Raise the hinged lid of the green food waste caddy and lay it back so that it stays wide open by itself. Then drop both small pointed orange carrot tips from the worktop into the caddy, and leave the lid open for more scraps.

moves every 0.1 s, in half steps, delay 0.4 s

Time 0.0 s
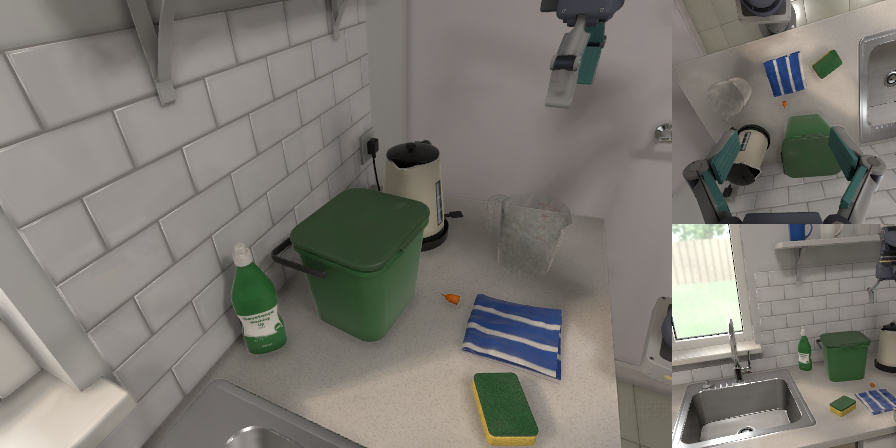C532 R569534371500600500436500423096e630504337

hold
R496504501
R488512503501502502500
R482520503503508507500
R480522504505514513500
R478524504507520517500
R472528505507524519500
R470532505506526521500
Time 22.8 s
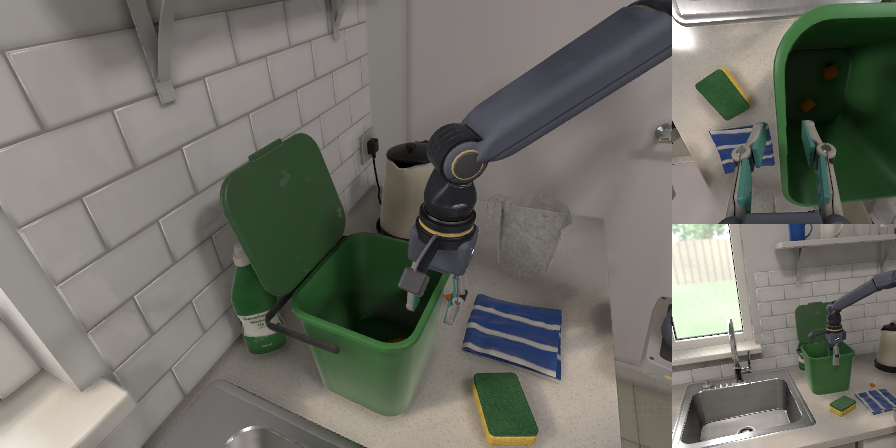C532 R525596349494600504414493550041e597509352

R514442520501468497500
R521440537500466496500
R529444557502466495500
R536456576502466495500
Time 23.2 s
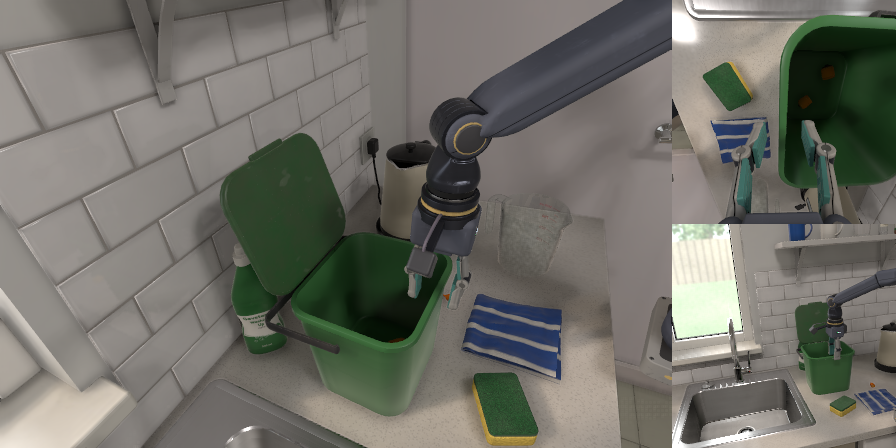C532 R526589349494600503409493541041e600508352

R540472590500466496500
R540496592500468496500
R540522590500468496500
R535544579500466496500
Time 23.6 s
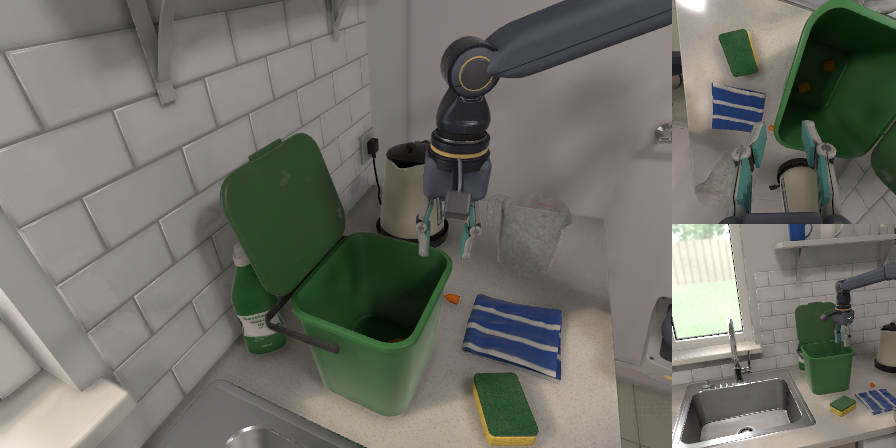C532 R532576359496600503402495517041e606506350

R526560561501466497500
R519568544501464497500
R514570531501464497500e490510536
R511568522499464498500
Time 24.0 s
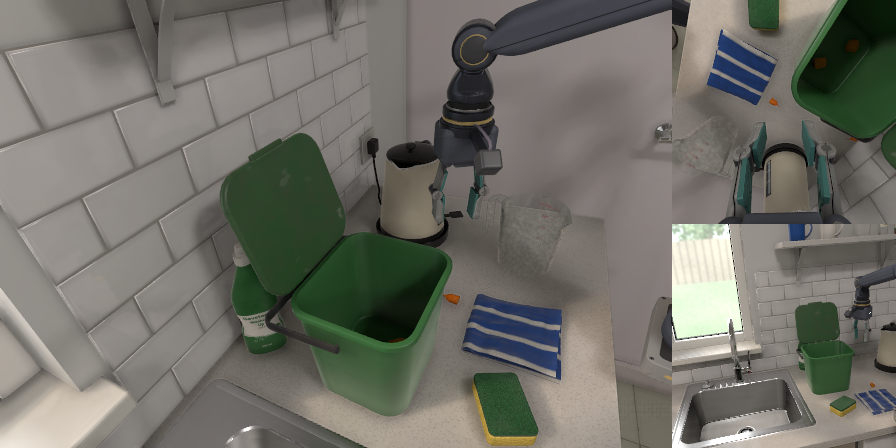C532 R540577379498600502400498492041e610505352

R508566516499464498500
R506564510499464498500
R506564509499464498500
R504562505500464500500
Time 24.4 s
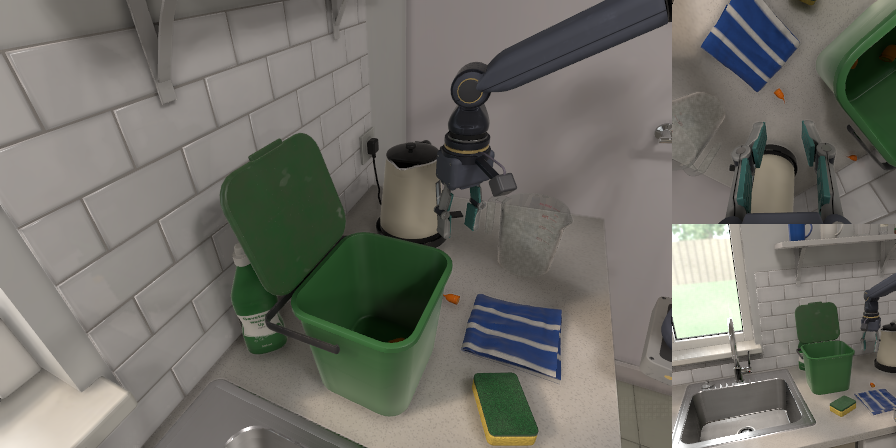C532 R544592388500600501406500465041e608507359

R503562503500464500500
R501558504498466501500
R501550502497470499500
R501540502500480500500
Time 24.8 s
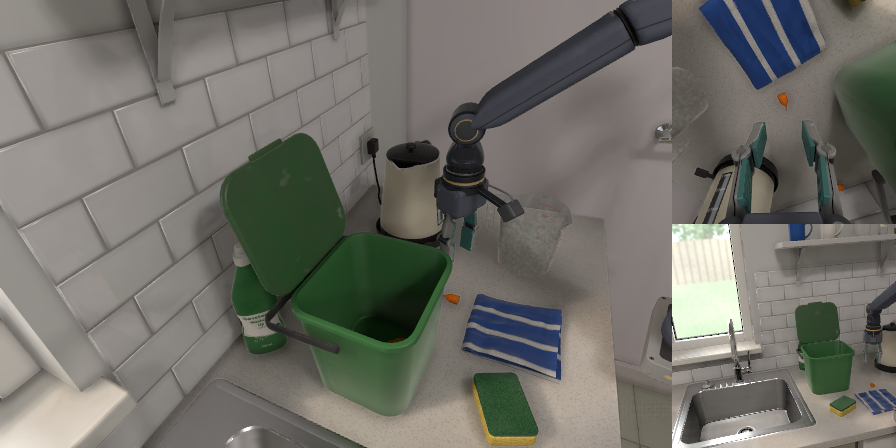C532 R546606391501600500420501440041e605510366

R500534500500490500500
R500522500
R500508500
R500502500
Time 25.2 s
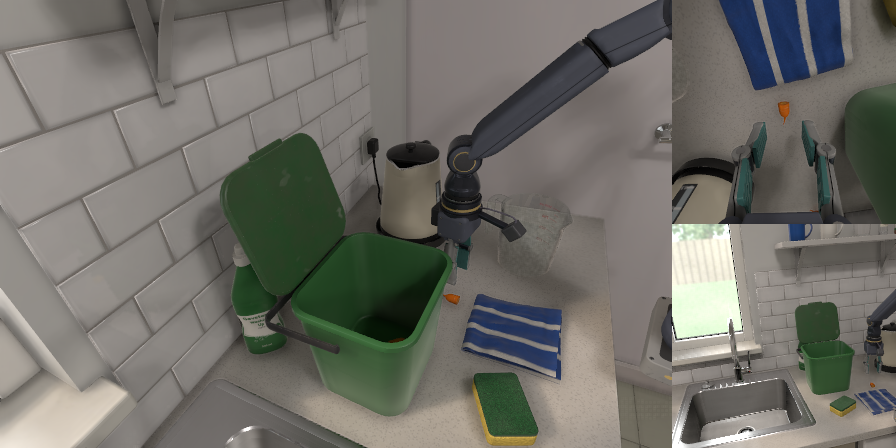C532 R546619391501600499436500423041e601514373

hold
hold
R502514499501500502500
R504528499
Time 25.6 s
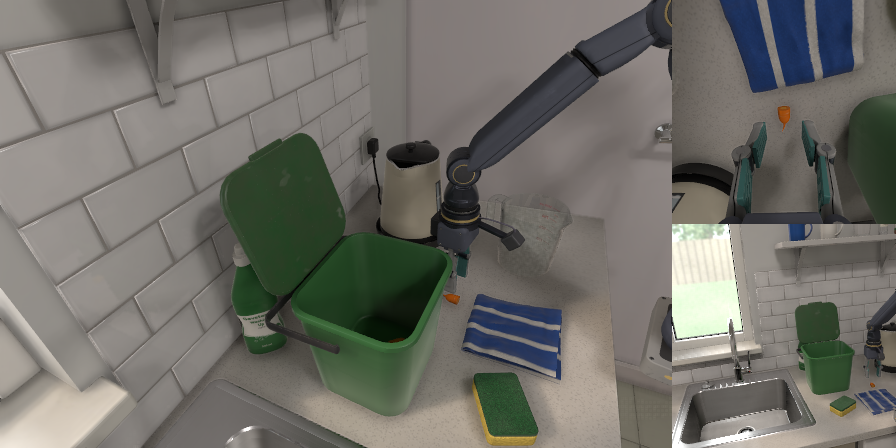C532 R546623391501600499438500421041e599516376

R503538497503500501500
R503542497
R502536499
R502526499
R502514499
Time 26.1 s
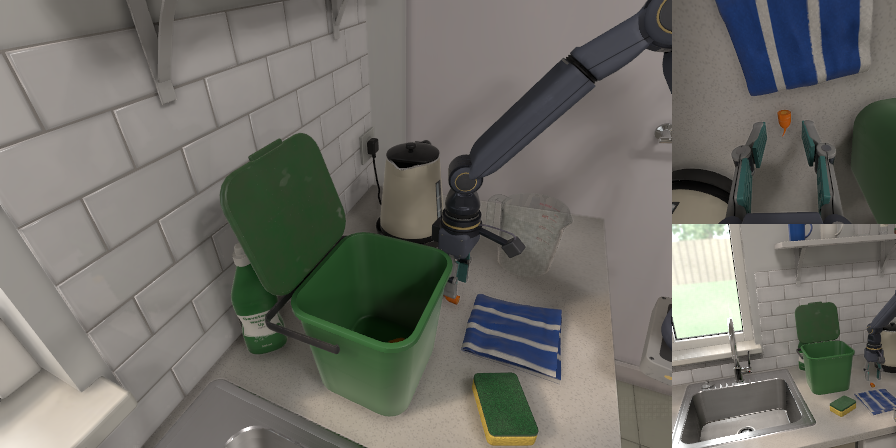C532 R547627391500600500439500421041e598517377

R500504500
hold
hold
R500500500500500500471
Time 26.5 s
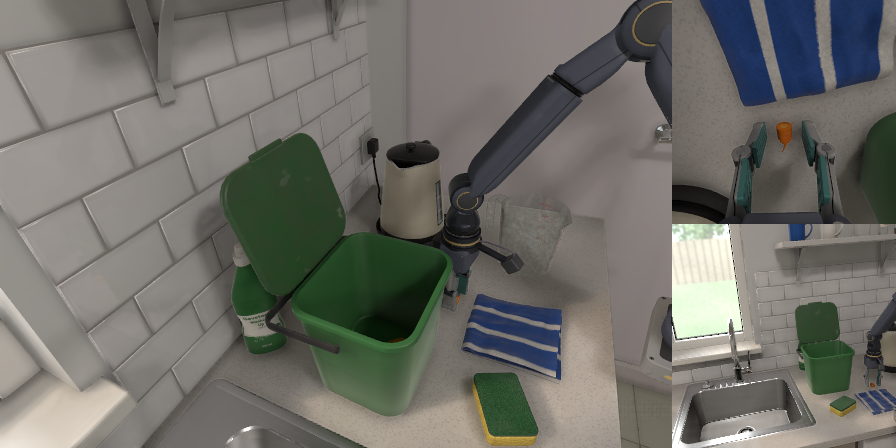C532 R547634391500600500438500421041e593520379

hold
hold
hold
hold
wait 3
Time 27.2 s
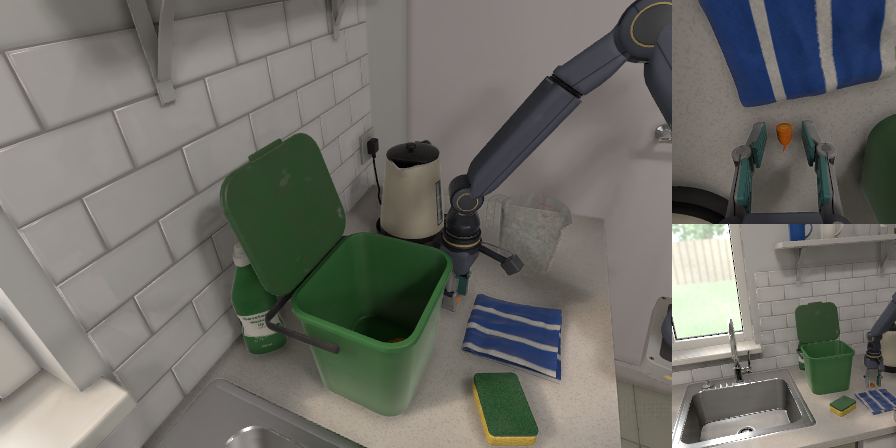C532 R547634391500600500438500421040e593520379

R500498500
R500486500
R500470500
R500448500
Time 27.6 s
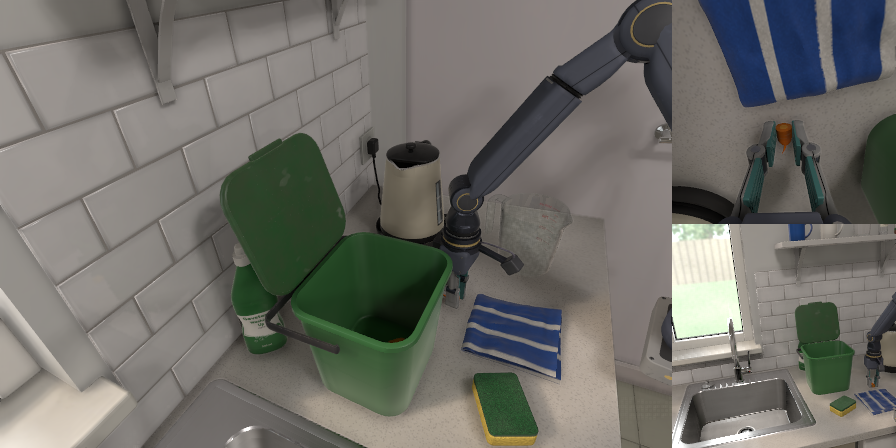C532 R547634391500600500438500421018e593520379

R497430499
R497414497
R494402496
R490398491500498500500e537474462
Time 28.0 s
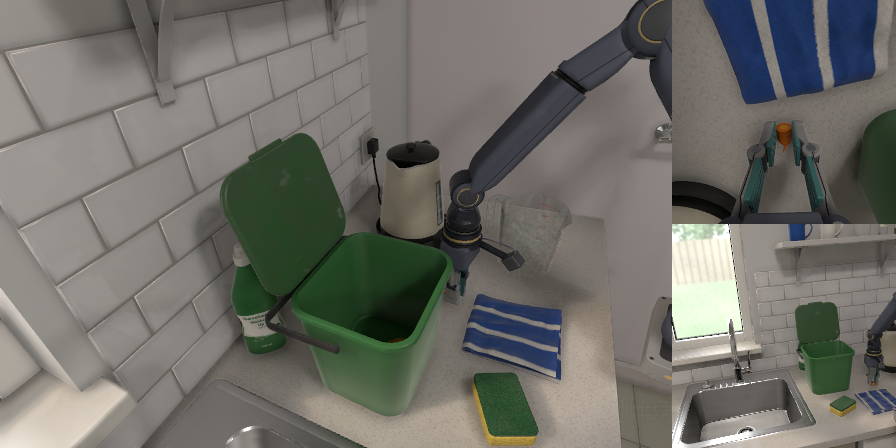C532 R547631391500600501438500421018e595518378

R486398486500496500500
R483398483500494500500
R477400479497492499500
R467408470497488499500
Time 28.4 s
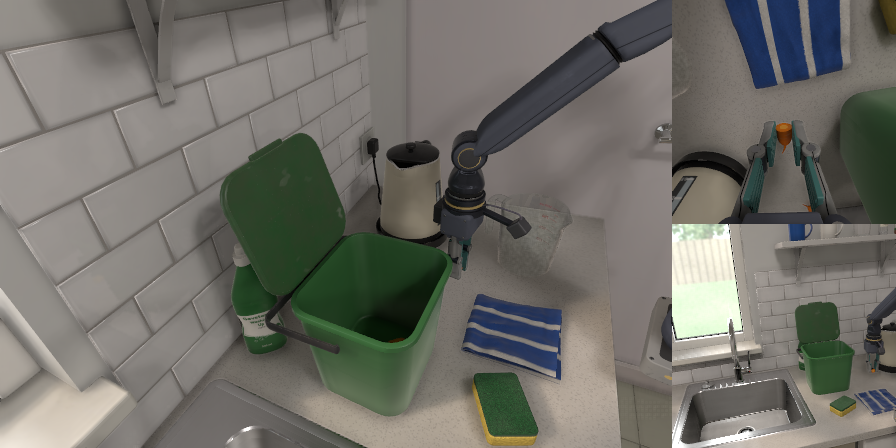C532 R546612390500600501438500421018e603511370

R457418461500486500500
R443434447500482500500
R433456438500478500500
R427484434500476500500
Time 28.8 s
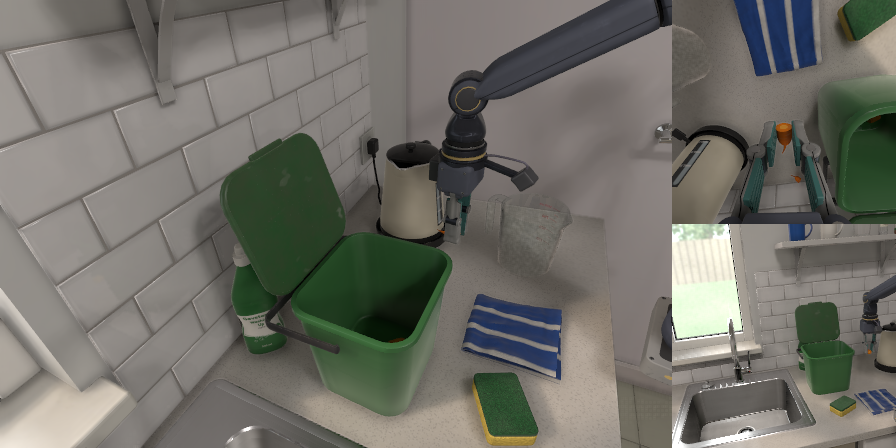C532 R542590386500600500442500419018e608508362

R428510436500478500500
R438540445500482500500
R453564458499488503500
R471574475499494503500
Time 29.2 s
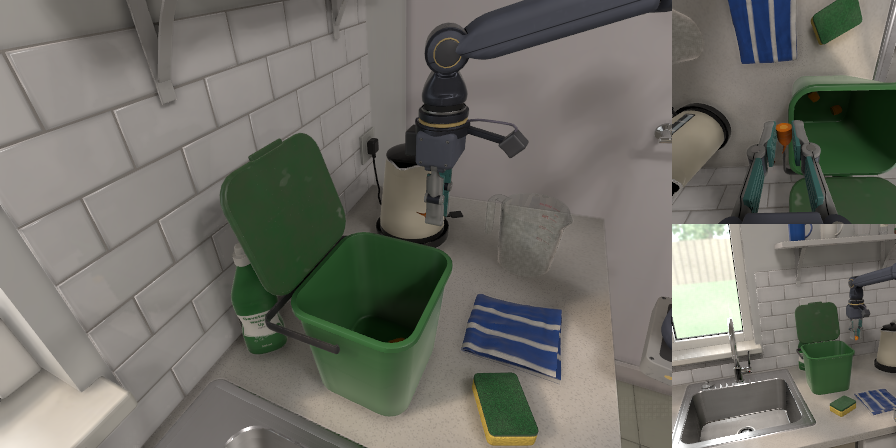C532 R533576377500600500451500413018e603509361

R484572487500496500500e474518517
R493554494500498500500e484514515
R499534498
R500516500
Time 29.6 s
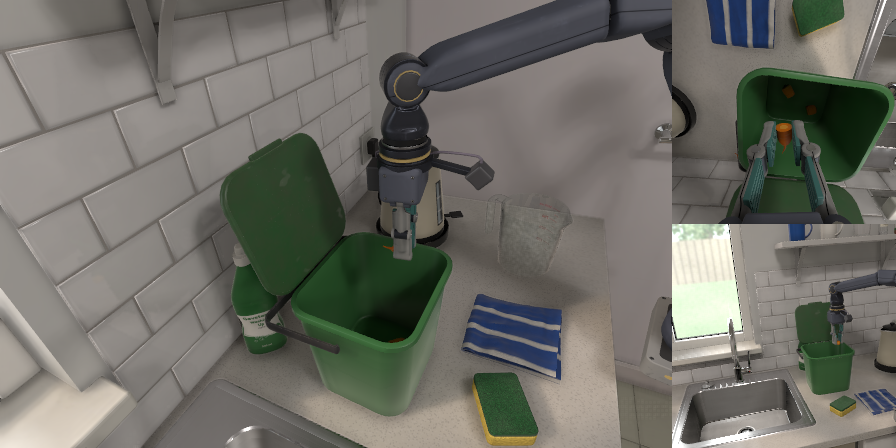C532 R517583364500600501466501406018e591514364

hold
R500500500
hold
R500500500500500500524
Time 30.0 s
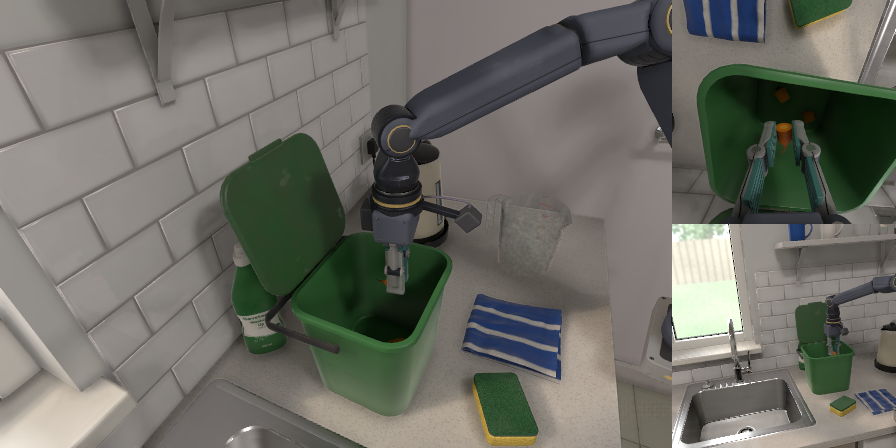C532 R515595362500600501468501405018e587517367

hold
hold
hold
hold
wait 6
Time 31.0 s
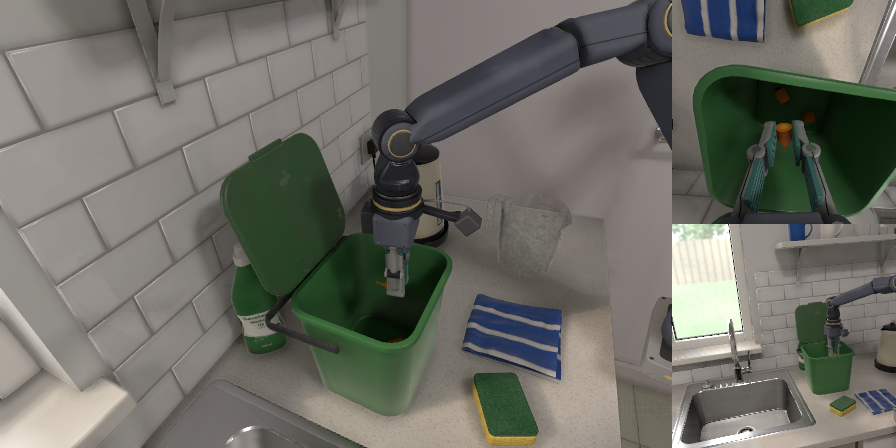C532 R515596362500600500468500405019e587517367

hold
R500498500
R501486502
R501472502
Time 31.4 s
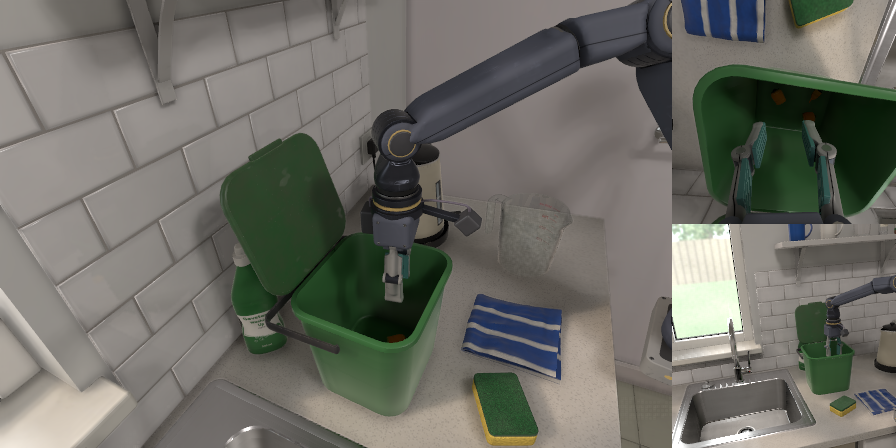C532 R515596362500600500468500405042e587517367

R503452507500502500500
R507436519500506500500
R513430540500512500500
R521434558500516500500
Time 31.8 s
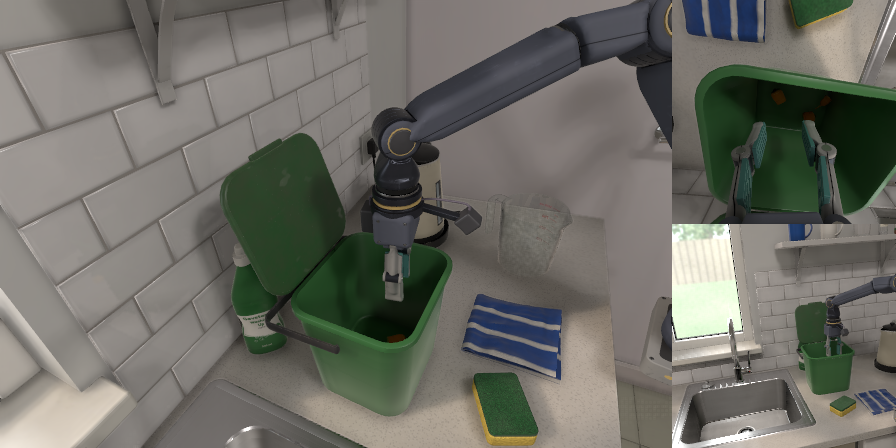C532 R515594362500600501468500405042e587517367

R528454577501520502500
R533476590500522504500
R532494599501520508500
R526508599504518511500
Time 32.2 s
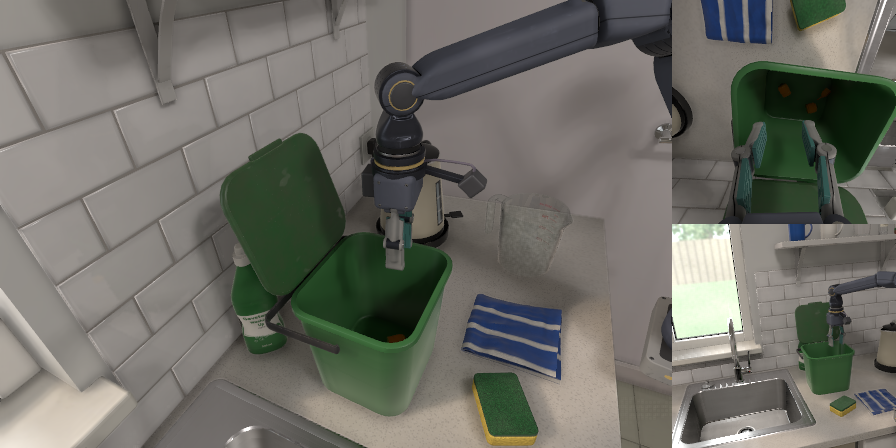C532 R517581366500600500463500407042e591514365

R508518598505514513500
R490526596507508512500e501518540
R466536584508502514500
R443544569508496514500
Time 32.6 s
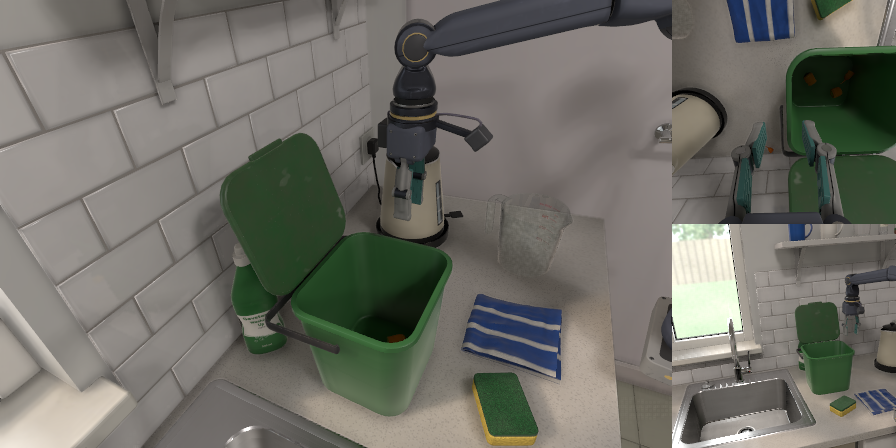C532 R523575386496600501449498414042e598512368

R426550553510492513500
R417552539510488513500
R416556531510484513500
R418560526510484513500
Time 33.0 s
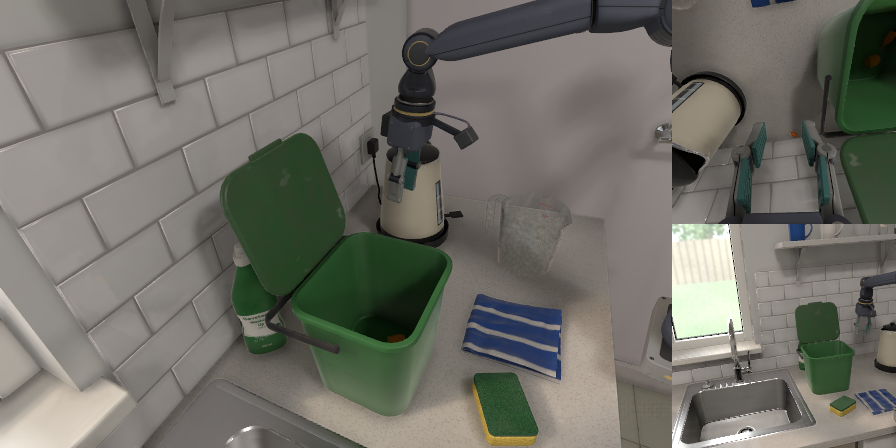C532 R522580406486599505444496417042e598516376

R421566523510486513500
R424572521510486515500
R430578519510486515500
R438580516510486513500
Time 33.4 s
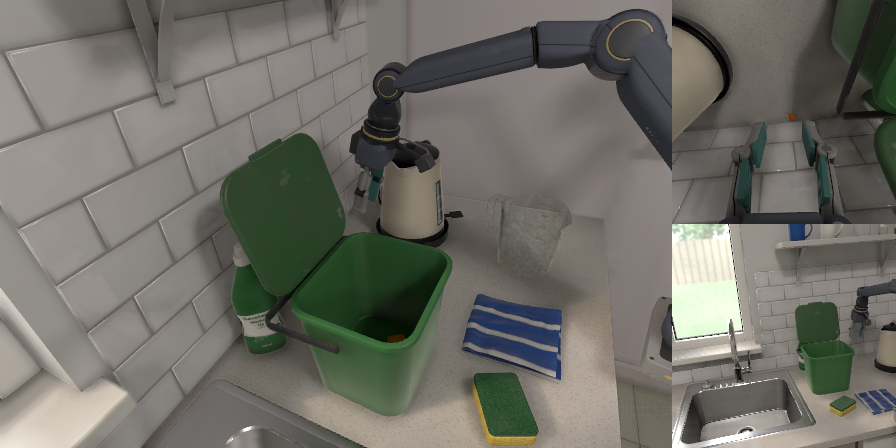C532 R505592416476597509451497413042e587527384

R449574512507488512500
R459564512506492510500
R471548507505494507500
R482532503
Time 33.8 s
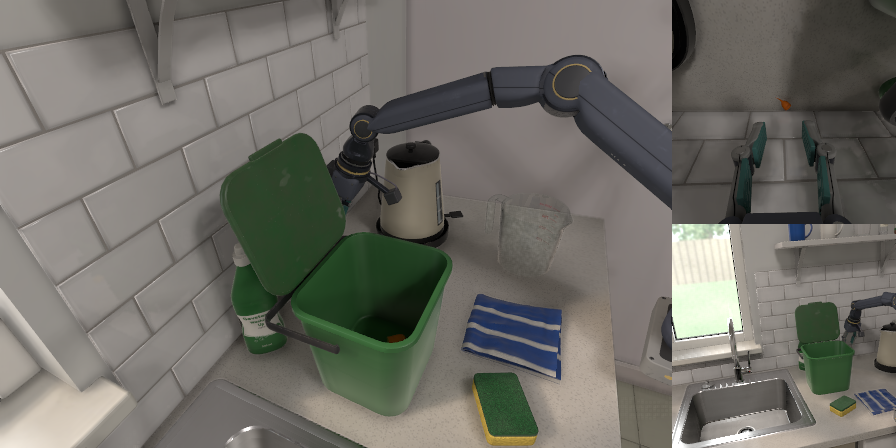C532 R489607422466593513461498408042e577539389

R491516499
hold
hold
R500500500
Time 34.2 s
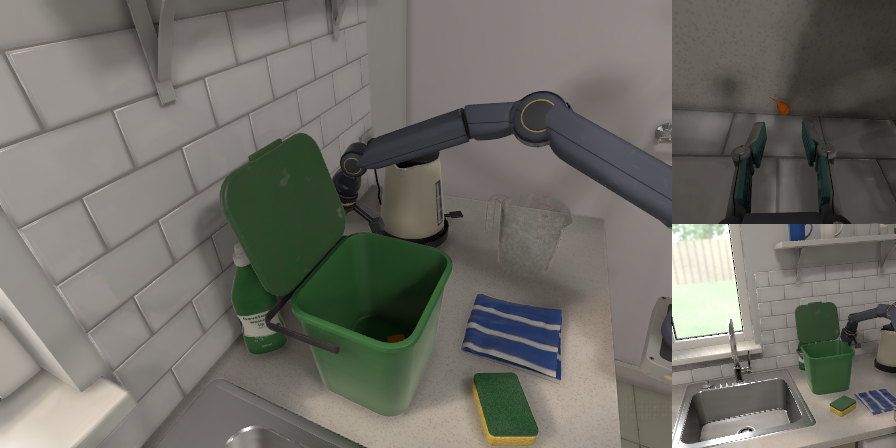C532 R480621424459590514467500405042e571550391

R500502500
R496510501
R493518503
R488526507500498500500
R486532508
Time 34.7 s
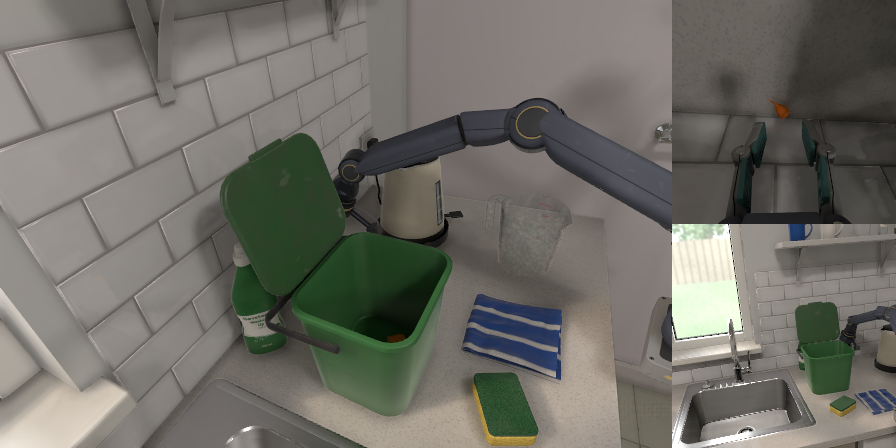C532 R479623424458590514468500405042e570552391

R487530505500498500500
R489524504
R491518504
R493514503
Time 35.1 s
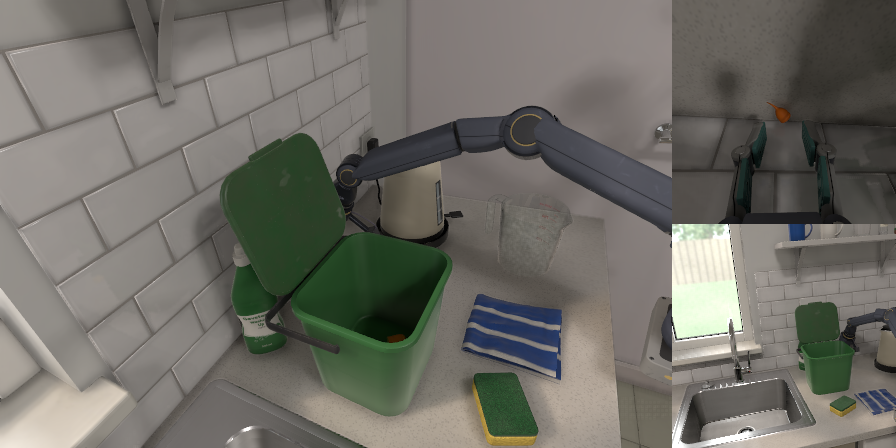C532 R477627425458590514468500405042e568556392

hold
R498502501
hold
hold
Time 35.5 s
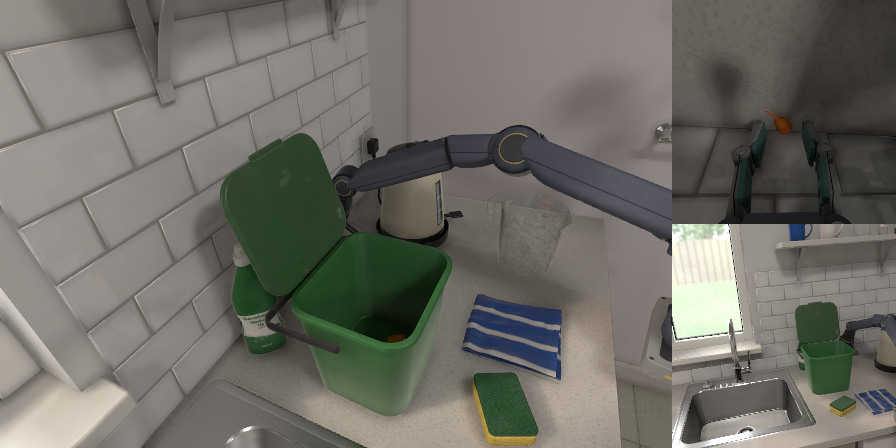C532 R475632426458590514469500405042e565562392

R500500500500500500472
hold
hold
hold
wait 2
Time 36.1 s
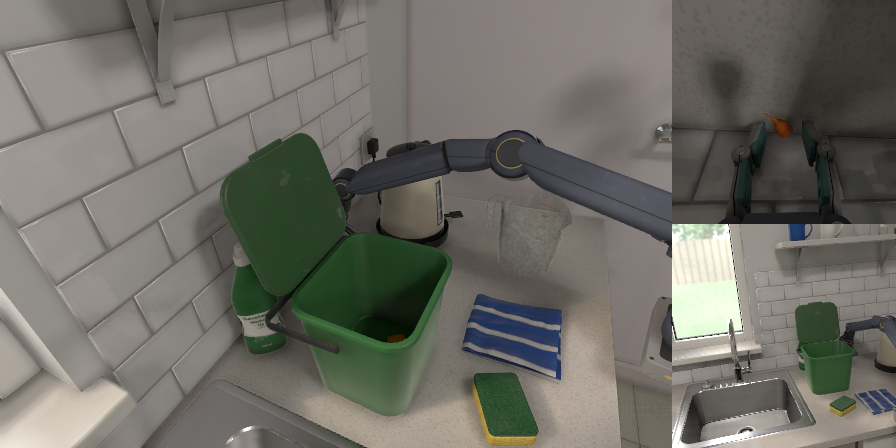C532 R474634426458590514469500405042e565563391

hold
hold
R502498499
R507488497
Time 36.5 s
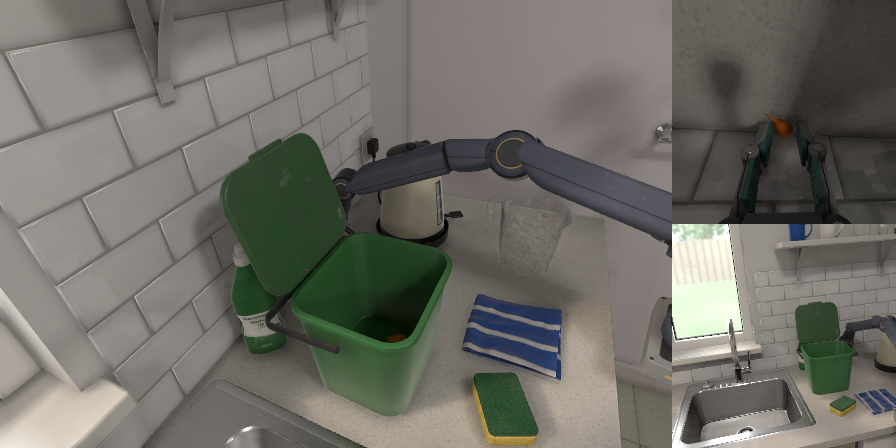C532 R474634426458590514469500405024e565563391

R514472497502498499500
R521452494502494495500
R530436488503488490500e527452502
R539422485504482488500
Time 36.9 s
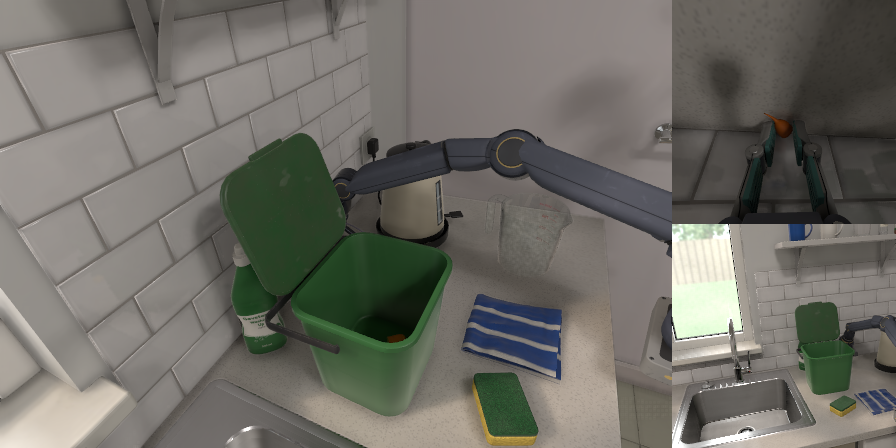C532 R474633426458590514469500405020e565563391

R547412482505478485500
R550408478505478485500
R549408477505478485500
R552410473504476483500
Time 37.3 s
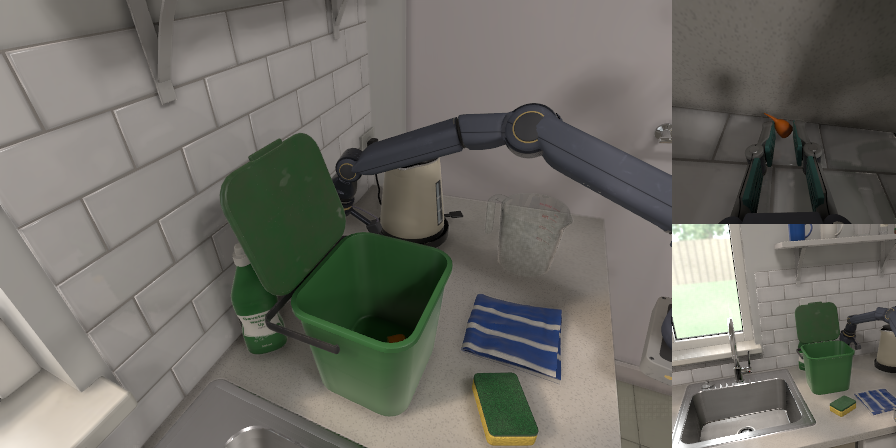C532 R480622424461591513476504403020e569554392

R552412469502474484500
R555418465501474487500
R557422458501474487500
R561434448502472484500
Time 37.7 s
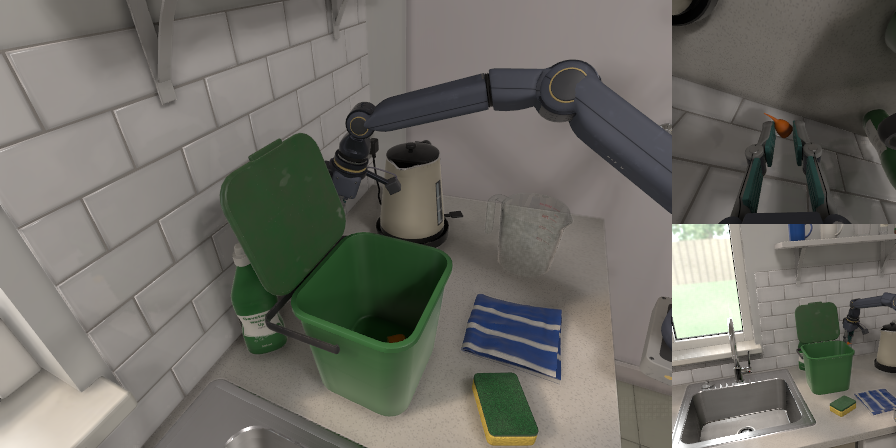C532 R491601420469594511493510401020e577539389

R561450437500470485500e546456475
R553468428499468487500e542462477
R543482419499466487500e535468473
R529494416499464487500
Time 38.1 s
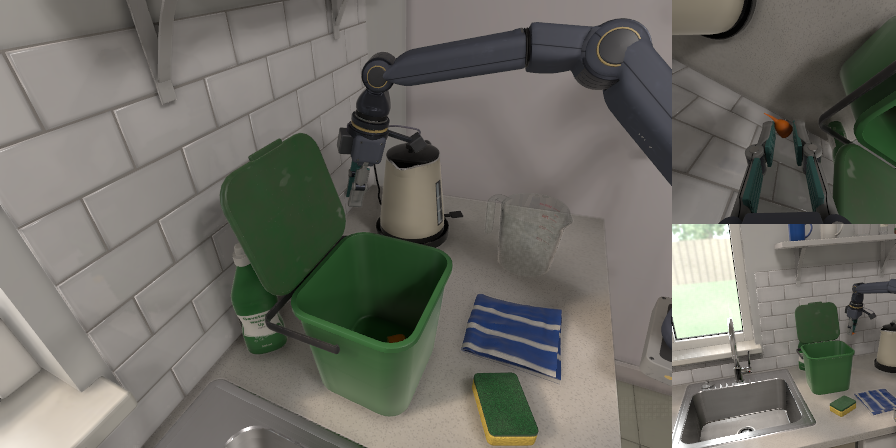C532 R503583411477597508514512402020e586528385

R517504418500464489500
R505510421500464489500
R499514425501464491500
R493518428499464492500
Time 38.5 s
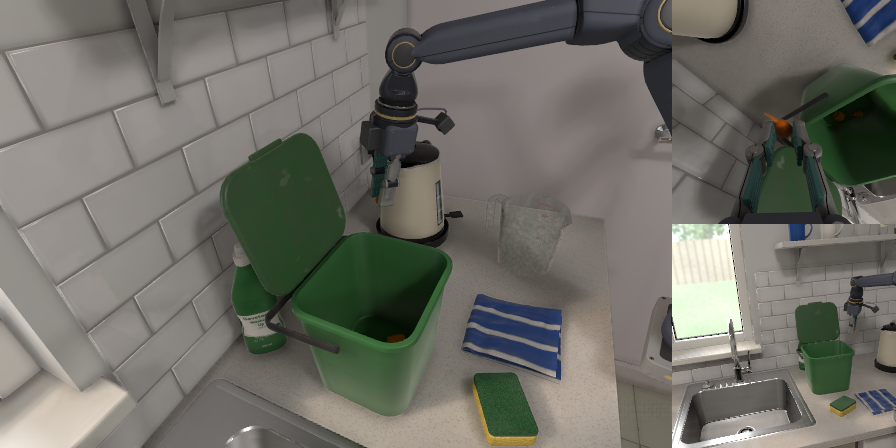C532 R514577395485599505539510408020e596519379

R490522431499464492500
R488528432499464492500
R490536435499466492500
R492542447499470492500
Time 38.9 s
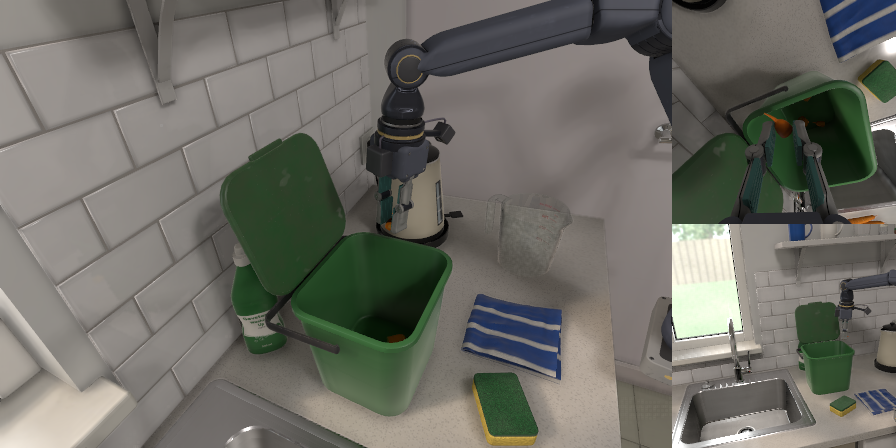C532 R515580378491600502563507423020e595516374

R493546460500476494500
R495540476501486497500
R498532490500494500500
R499516498
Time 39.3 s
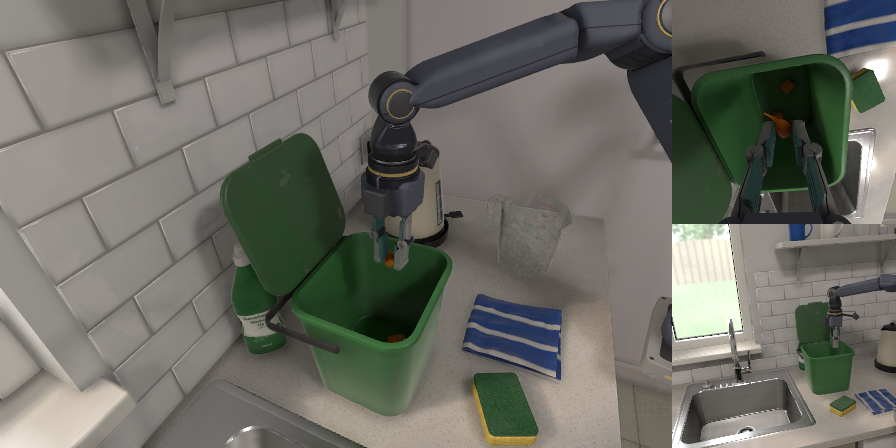C532 R513587364498600500582502442020e589519373

R500504500
hold
hold
R500500500500500500540
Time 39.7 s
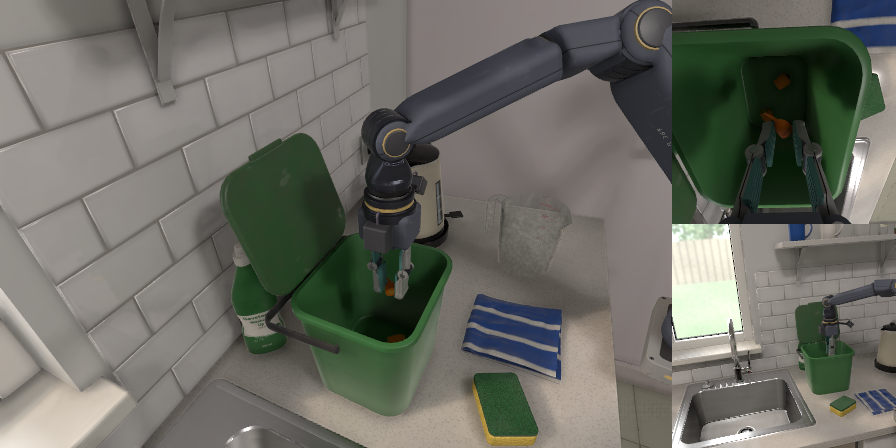C532 R512595359500600500587501450020e584522374

R500500500500500500540
R500500500500500500540
R500500500500500500540
R500500500500500500540
R500500500500500500540
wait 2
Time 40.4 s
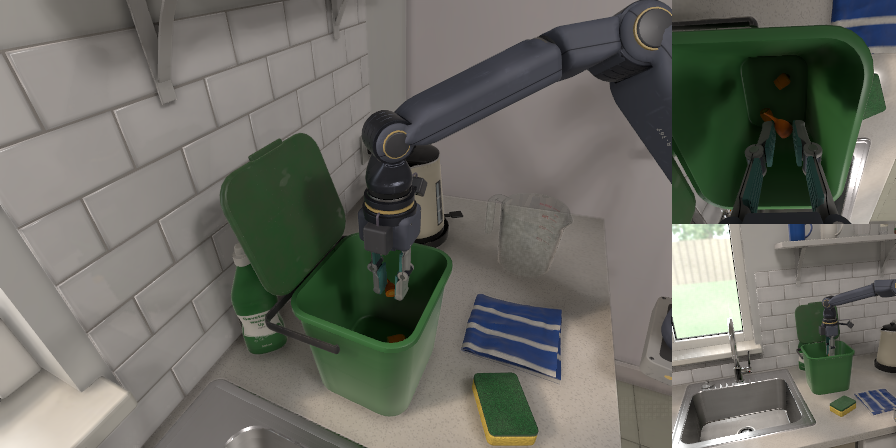C532 R512595359499600500587501450022e584522374

hold
hold
hold
hold
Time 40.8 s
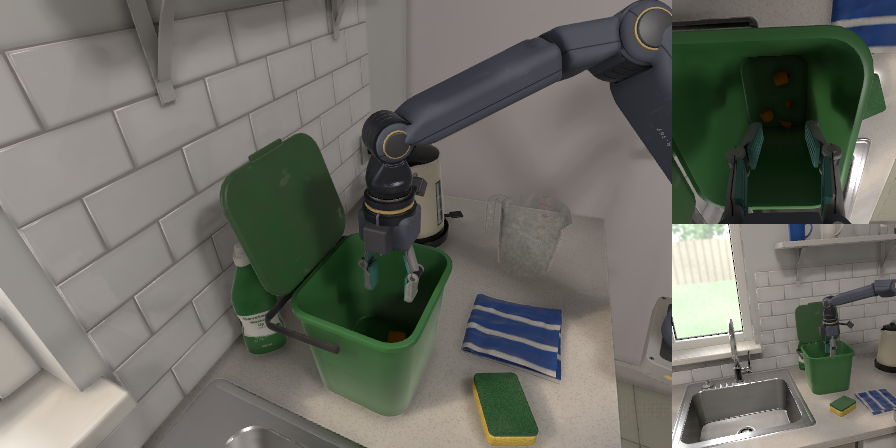C532 R512595359499600500587501450054e584522374

R500494500
R502484499
R507470495501500502500
R513458489503500503500
R524456480503500503500e533474485
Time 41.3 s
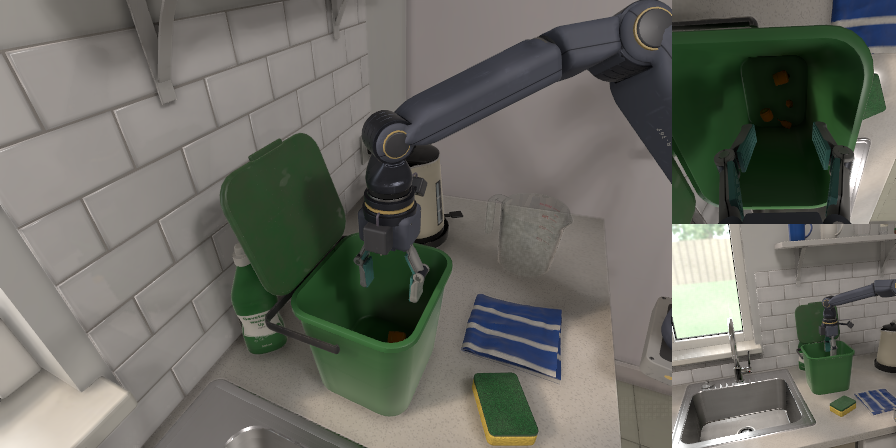C532 R512595359499600500587501450065e584522374

R540464469501500504500
R546480463501500504500
R546498463501500504500
R538508472503500503500
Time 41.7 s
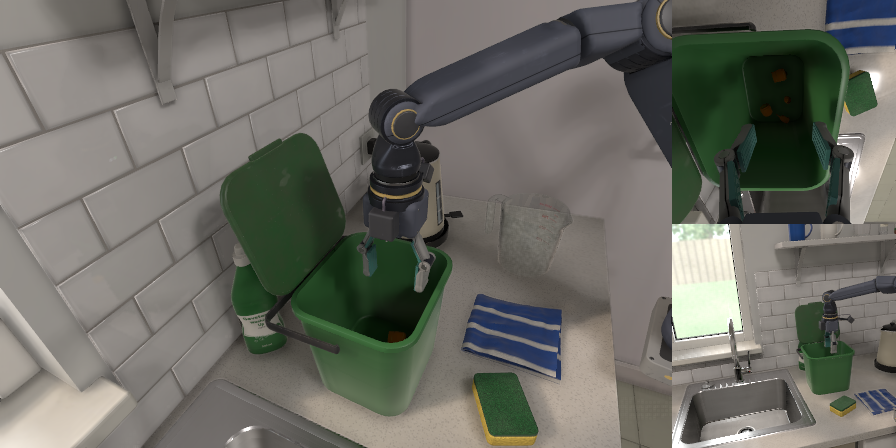C532 R514589358498600501587502450065e587519372

R526512483
R513510490
hold
hold
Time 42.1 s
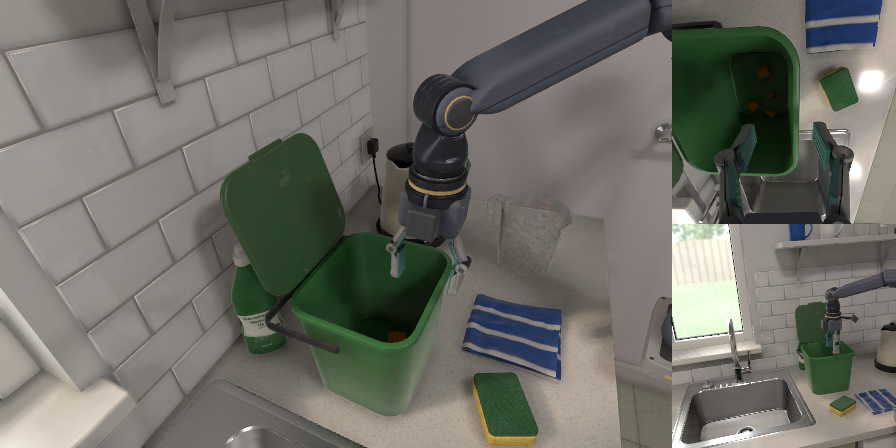C532 R524584350494600503587507450065e597512366

R500500500
hold
R500510500500500500460
R498528501500500500460
R496538501500500500460
